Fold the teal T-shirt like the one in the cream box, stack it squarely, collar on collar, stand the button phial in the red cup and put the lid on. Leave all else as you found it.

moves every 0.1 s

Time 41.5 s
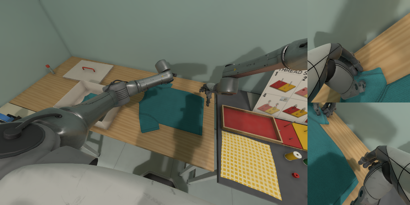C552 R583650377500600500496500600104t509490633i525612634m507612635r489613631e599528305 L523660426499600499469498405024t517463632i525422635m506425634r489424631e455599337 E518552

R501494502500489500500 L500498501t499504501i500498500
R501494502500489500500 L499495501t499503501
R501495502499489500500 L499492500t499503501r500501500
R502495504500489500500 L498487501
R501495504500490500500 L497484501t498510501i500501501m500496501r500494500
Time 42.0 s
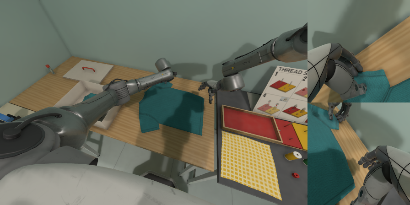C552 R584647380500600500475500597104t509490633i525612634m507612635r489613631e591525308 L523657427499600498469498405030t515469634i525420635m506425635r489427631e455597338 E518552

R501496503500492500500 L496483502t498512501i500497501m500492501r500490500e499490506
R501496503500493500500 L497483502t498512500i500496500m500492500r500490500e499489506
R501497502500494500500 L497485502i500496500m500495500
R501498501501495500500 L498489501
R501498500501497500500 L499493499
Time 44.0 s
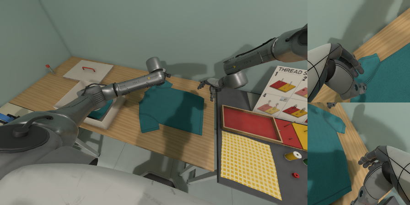C552 R585646382500600500462500592104t509490633i525612634m507612635r489613631e591526309 L511642403500600499464499407020t516466633i525431634m506429635r489427631e427602334 E518552

L485494461499503500500m500499500
L485494460499503500500i500497501
L485496458499503501500
L485498457499503501500
L485499457499503501500
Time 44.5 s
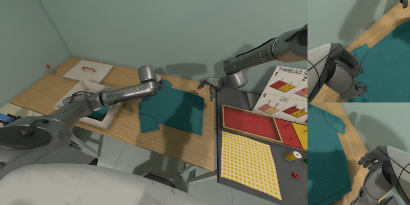C552 R585646382500600500462500592104t509490633i525612634m507612635r489613631e591526309 L504641384500600500459499409026t515470634i525428635m506428635r489427631e413606326 E518552

L485500457499503500500e477504486
L485501457499503500500
L485502458499503501500
L486504458498503501500
L487506459499503500500
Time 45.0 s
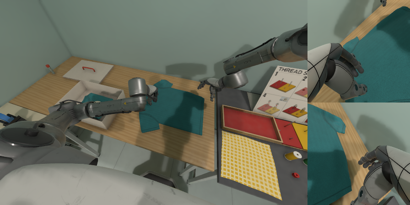C552 R585645382500600500462500592104t509490633i525612634m507612635r489613631e591526309 L496641362499600499455499411027t515470634i525428635m506428635r489427631e401609317 E518552

L487507459499503500500
L487508461499503501500
L489509464e486504483
L490509466499502500500
L490509468499503500500
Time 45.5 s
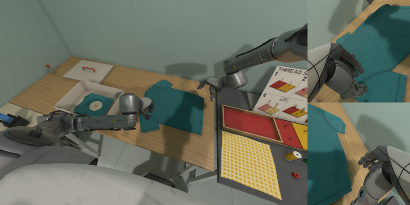C552 R585646382500600500462500592104t509490633i525612634m507612635r489613631e591526309 L489646341500600499450499413027t515470634i525428635m506428635r489427631e392613305 E518552

L491509471
L493508474500502501500
L494507476
L494506479500501500500
L495506483499501500500
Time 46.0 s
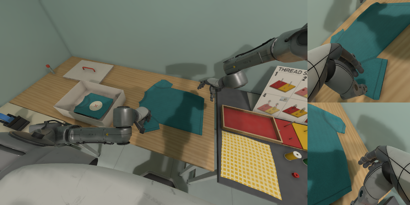C552 R585646382500600500462500592104t509490633i525612634m507612635r489613631e591526309 L485651328499600499448498415027t515470634i525428635m506428635r489427631e386616296 E518552

L496505486
L498502492
hold
hold
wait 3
L501500499
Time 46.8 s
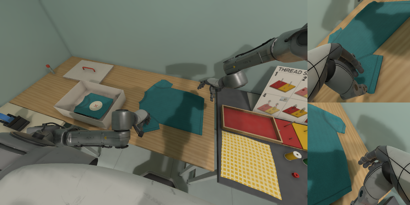C552 R585646382500600500462500593104t509490633i525612634m507612635r489613631e591526309 L484652326499600498448498415027t515470634i525428635m506428635r489427631e385616293 E518552

hold
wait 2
R500499498
R497501496499501502500
R491504493498503505500
R485508488496506509500
